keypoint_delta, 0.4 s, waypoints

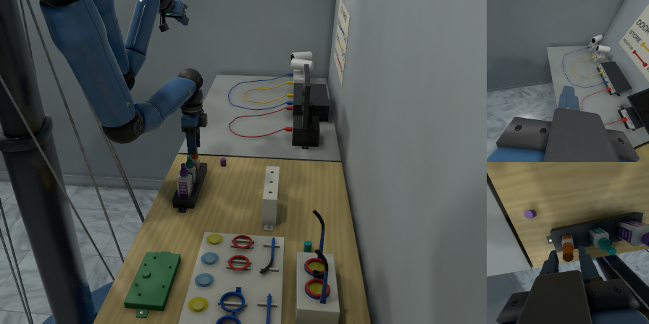R -162 656 1259, 0 100 -1, -12 -1 -99, 40. L -221 345 1692, 36 58 73, 90 0 -44, 0. Base. Camera 766, 0 49 87, 100 0 0

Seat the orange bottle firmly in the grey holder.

R500548499503500497497500507 L499500501500500499500500499 B500500500
